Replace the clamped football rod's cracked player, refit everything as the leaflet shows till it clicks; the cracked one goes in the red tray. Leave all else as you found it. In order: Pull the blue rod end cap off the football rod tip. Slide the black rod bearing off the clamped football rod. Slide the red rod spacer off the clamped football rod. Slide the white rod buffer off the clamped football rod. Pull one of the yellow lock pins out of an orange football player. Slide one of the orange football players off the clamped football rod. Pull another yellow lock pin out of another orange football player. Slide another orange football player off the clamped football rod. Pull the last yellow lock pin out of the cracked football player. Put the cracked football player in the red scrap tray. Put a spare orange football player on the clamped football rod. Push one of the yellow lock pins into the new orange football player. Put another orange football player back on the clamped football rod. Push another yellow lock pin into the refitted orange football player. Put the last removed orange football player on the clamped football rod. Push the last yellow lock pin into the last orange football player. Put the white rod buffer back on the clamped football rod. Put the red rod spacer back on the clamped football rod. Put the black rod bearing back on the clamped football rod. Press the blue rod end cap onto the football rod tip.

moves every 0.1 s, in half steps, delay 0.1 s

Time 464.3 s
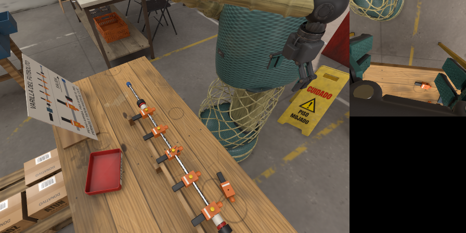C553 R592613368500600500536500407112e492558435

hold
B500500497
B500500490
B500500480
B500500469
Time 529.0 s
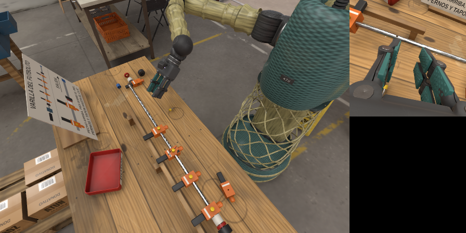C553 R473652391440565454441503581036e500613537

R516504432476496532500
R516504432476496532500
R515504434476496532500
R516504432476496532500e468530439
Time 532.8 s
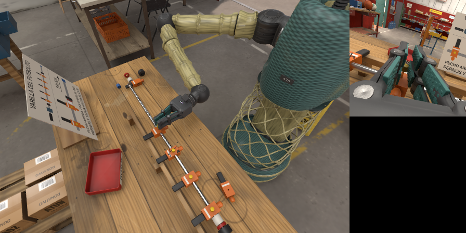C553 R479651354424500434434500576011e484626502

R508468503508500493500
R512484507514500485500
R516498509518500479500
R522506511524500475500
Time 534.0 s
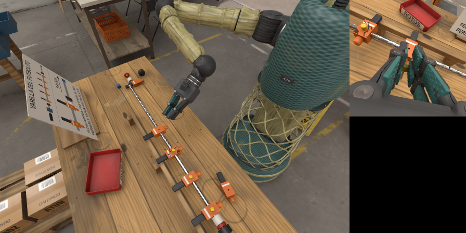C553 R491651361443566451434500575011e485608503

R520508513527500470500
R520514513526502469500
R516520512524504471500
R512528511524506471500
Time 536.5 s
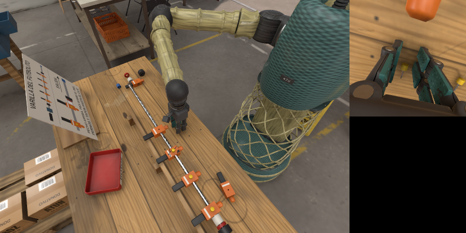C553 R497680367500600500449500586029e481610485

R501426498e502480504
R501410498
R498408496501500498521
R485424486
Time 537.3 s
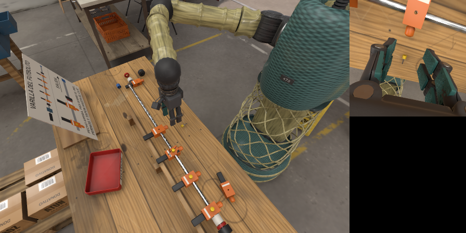C553 R488655359500600500449500586050e481600479

R474502478
R487500490
R498500496
hold
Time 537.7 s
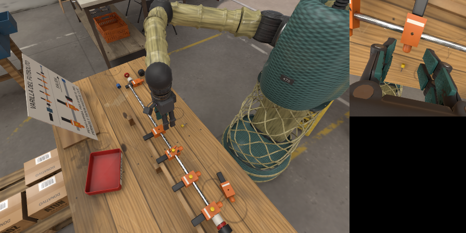C553 R484655357500600500449500586050e481600476

hold
R500508500
R501520498
R504534498
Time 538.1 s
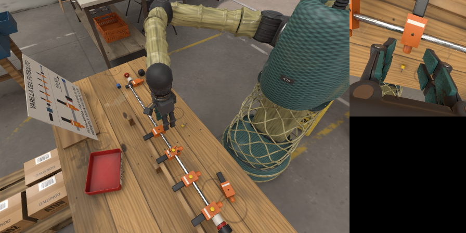C553 R485657356500600500449500586050e481601476

R504540498
R501534498
R501524498
R503512500
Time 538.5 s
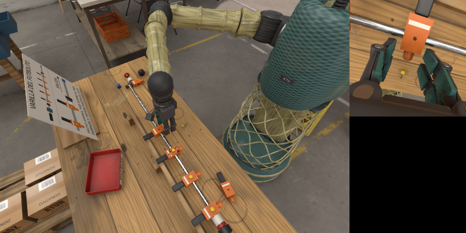C553 R485664356500600500449500586050e480603476

R503504500
hold
R500498500500500500460
R500498500500500500460
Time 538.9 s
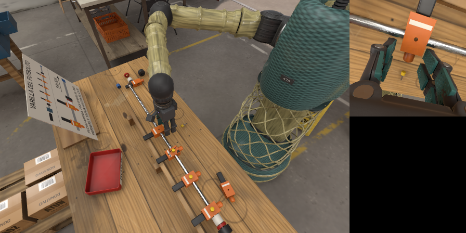C553 R485665356500600500449500586050e480604476

R501498498500500500460
R501500498500500500463
hold
hold
R493500512499500502500
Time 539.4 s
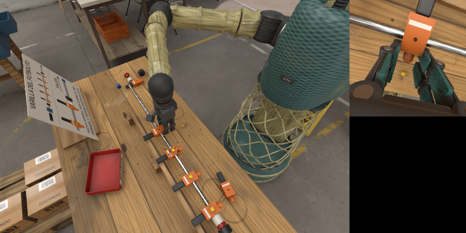C553 R485665356500600500449500586033e480604476

R483500530
R469500554499500502500e504512558
R456500572e507514570
R451500583e512510581
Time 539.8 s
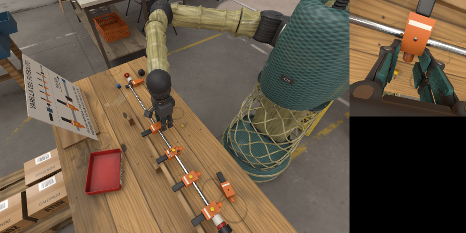C553 R480665365499600499449500586033e481605487

R449498584e515508581
R448498586e517510580
R448500586
R448500586
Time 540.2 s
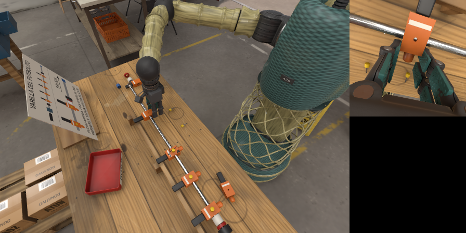C553 R469665383499600499448500586033e485607505

R448498586
R448498586
R449498584
R449498584e526518562
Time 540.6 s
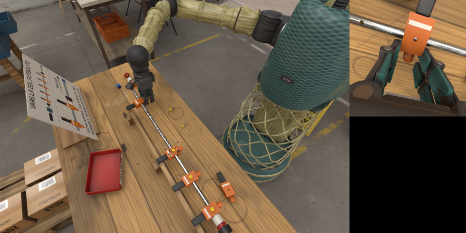C553 R457665403499600499449500586033e491609520

R448498586e527514558
R448500586e526510552
R449498584
R449500584
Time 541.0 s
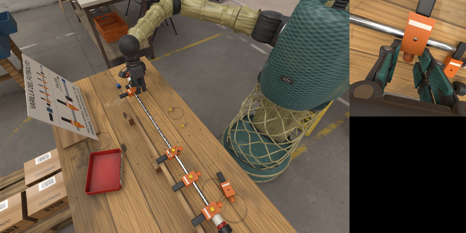C553 R447665419499600499448500586033e495611530

R449498584
R457498580
R475498574
R512498564
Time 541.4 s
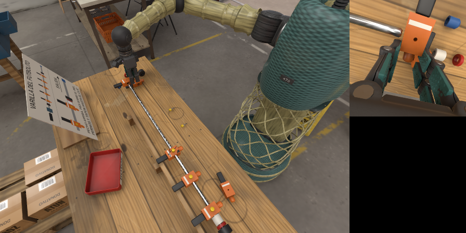C553 R436665440499600499449500586033e503613542

R549498554
R579496544
R592498531
R584504498
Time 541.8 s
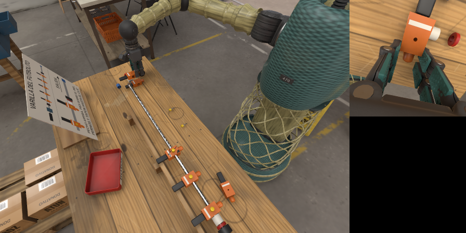C553 R447665452498600499449500586033e513617555

R566510465502500497500
R548526449
R534542451
R519554472500500497500
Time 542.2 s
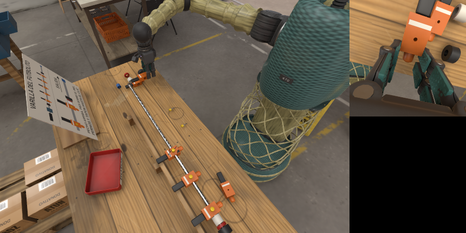C553 R460670445499600501448499586033e511617552

R507560490
R500552503
R498532503
R500512500
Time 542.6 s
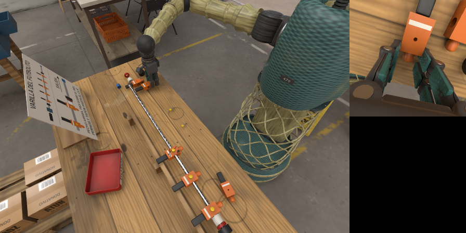C553 R461681443500600500449500586033e510617552

R502500497502500501517
hold
R502500497500500500500
R503500500
